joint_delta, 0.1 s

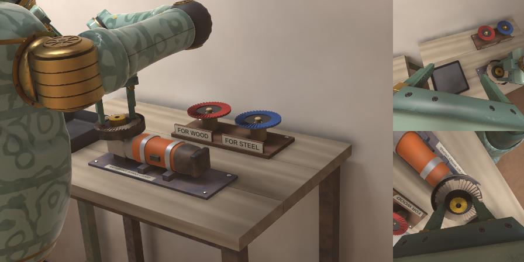R joints 100 6 -99 90 -117 97 -5, 446 36 120, 0 0 -100, -86 51 0, 64. L joints 85 68 -60 127 -128 88 -1, 492 242 268, 54 -29 -79, -54 -84 -6, 110. Torso joints 308. Base. Camera -576 -980 645, 74 56 -38, 58 -81 -7

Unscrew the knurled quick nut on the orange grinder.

R479504526502465532782500 B500500500
